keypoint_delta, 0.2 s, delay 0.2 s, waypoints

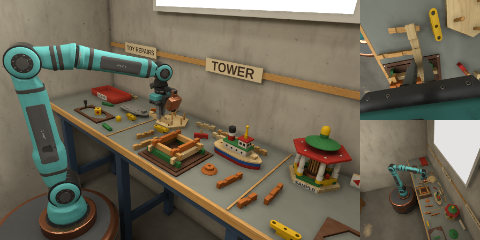R -78 504 1214, -1 100 1, 68 0 73, 15. Base. Camera 636, 1 40 92, 100 -4 0

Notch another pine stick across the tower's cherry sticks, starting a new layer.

R582502421511501509491501487 B500500500
